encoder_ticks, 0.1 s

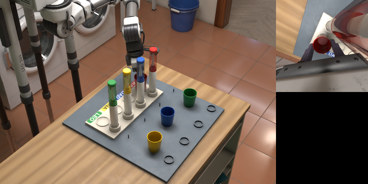R joints -84 94 87 138 93 89 87, 581 105 92, 12 10 -99, 63 -77 0, 55. Torso joints 666. Base. Camera 1347 -955 1151, -45 61 -66, 81 59 -1
1093,3123,3036,3613,3112,3064,3036,55,666,0,0,2048

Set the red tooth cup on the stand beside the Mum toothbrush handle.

1095,3121,3041,3613,3117,3062,3035,52,666,0,0,2048
